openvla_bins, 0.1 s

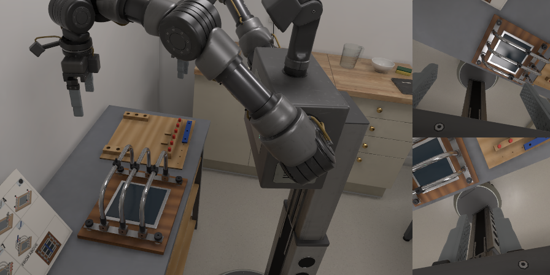R -83 -230 1288, -7 81 58, 31 -53 79, 32. L -301 -96 893, -7 81 58, -5 -58 81, 110. Base. Camera 1054, 7 -81 -58

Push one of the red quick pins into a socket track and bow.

128 128 128 128 128 128 73 128 128 128 128 128 128 255 128 128 117
